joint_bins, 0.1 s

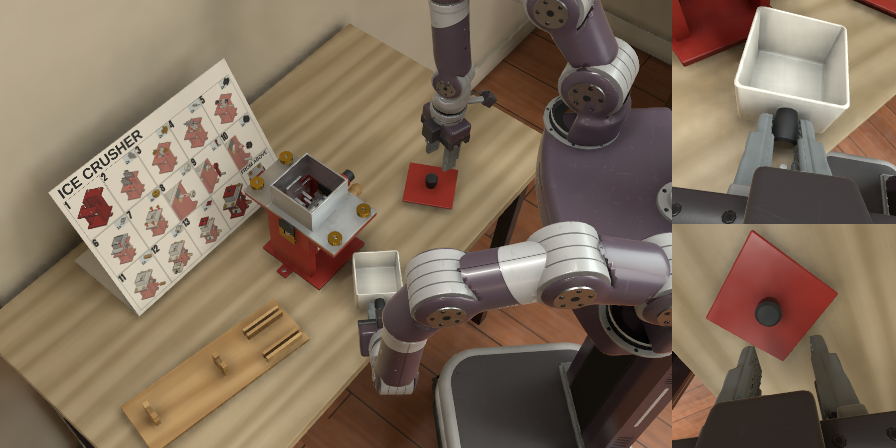R joints 33 35 33 121 -1 -10 -61, 262 -320 83, 0 0 -100, 48 -88 -1, 44. L joints -1 72 21 84 -92 -55 5, 416 2 32, 0 -82 -58, -100 -1 2, 21. Torso joints 821. Base. Camera 546 708 1364, -4 -56 -83, -100 7 0

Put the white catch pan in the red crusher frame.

128 128 128 128 128 128 128 120 128 125 130 131 134 128 125 30 128 128 128 128
